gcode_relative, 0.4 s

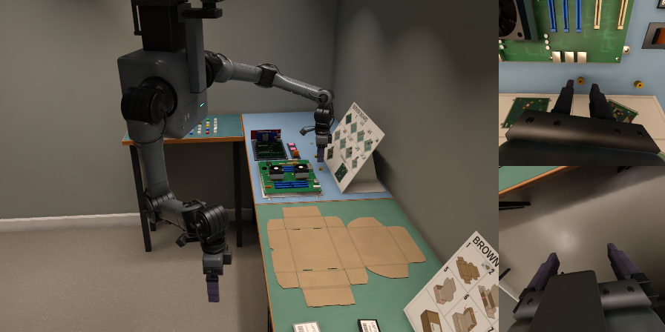R 313 -447 99, 0 0 -100, 24 -97 0, 94. L 473 508 63, 0 -1 -100, -18 98 -1, 32. Base. Camera 656 -1265 897, -25 86 -45, 96 28 -1

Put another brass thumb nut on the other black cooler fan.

T2 G91 G1 X5.9 Y0.3 Z-22.4 A0.3 B0.0 C8.3 S31.7
